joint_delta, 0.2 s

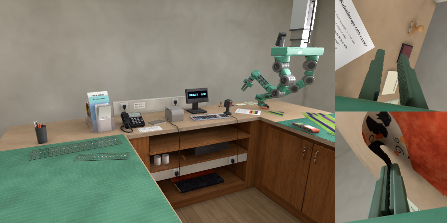R joints -47 -2 42 36 85 128 -6, 401 -68 26, 29 -77 -56, 1 59 -80, 2. L joints -2 -37 56 104 123 116 51, 436 296 248, 45 30 -84, 88 -1 47, 22. Torso joints 490. Base. Camera -1545 2276 688, 87 -43 -26, -44 -90 0

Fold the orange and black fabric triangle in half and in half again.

R506582464414496529431498 L501500500500501501499500
